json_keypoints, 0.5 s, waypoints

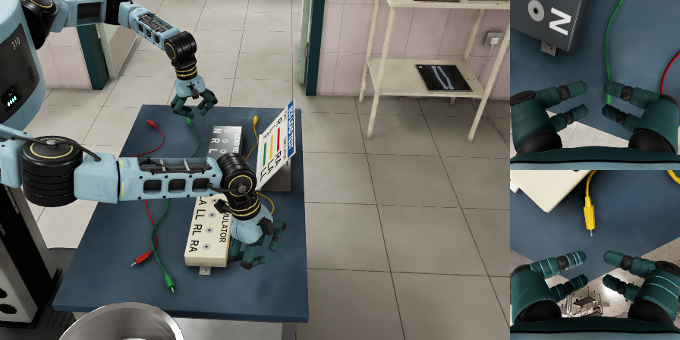R 674 -236 45, 24 -3 -97, 56 82 11, 19, tips 19 -18 109, 19 18 109, -19 18 109, -19 -18 109. L 452 286 42, 13 -2 -99, -92 -37 -11, 18, tips 19 17 109, 19 -17 109, -19 -17 109, -19 17 109. Base. Camera 700 -860 806, -5 76 -64, 100 6 0
{"right": {"points": [645.6, -232.6, 161.2, 663.1, -251.8, 42.4, 685.0, -219.5, 46.9], "thumb": [18.6, -17.8, 109.3], "index": [18.6, 17.7, 108.9], "middle": [-18.6, 17.7, 108.9], "ring": [-18.6, -17.6, 108.9]}, "left": {"points": [436.8, 288.5, 161.4, 434.3, 279.1, 40.2, 469.4, 293.2, 44.4], "thumb": [18.6, 17.3, 108.9], "index": [18.6, -17.0, 108.7], "middle": [-18.6, -17.0, 108.7], "ring": [-18.6, 17.3, 109.1]}, "base": [0.0, 0.0, 0.000]}

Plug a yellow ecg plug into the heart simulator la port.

{"right": {"points": [636.8, -225.3, 156.0, 643.0, -237.5, 35.2, 661.6, -203.4, 39.0], "thumb": [18.6, -18.6, 109.1], "index": [18.6, 17.8, 109.0], "middle": [-18.6, 17.8, 109.0], "ring": [-18.6, -17.8, 109.0]}, "left": {"points": [427.0, 288.3, 154.9, 411.5, 276.4, 35.0, 446.0, 292.7, 35.0], "thumb": [18.6, 16.8, 108.7], "index": [18.6, -17.3, 108.6], "middle": [-18.6, -17.3, 108.6], "ring": [-18.6, 16.7, 108.6]}}
